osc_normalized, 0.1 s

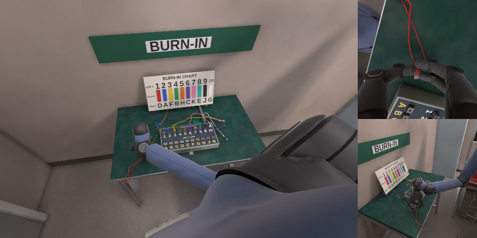R 627 -164 43, 8 -1 -100, 100 -6 8, 2, tips 0 -15 159, 15 4 160, -15 14 161. Base. Head -35 50. Camera 118 -49 953, 52 -37 -77, -57 -82 0

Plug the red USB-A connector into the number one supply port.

[0.011, -0.020, 0.091, -0.031, -0.091, 0.001, 1.00, 0.000, 0.000, 0.000, 0.000, 0.000, 0.000, 0.000, 0.000, 0.000, 0.000, 0.000, 0.000, 0.000, 0.000]
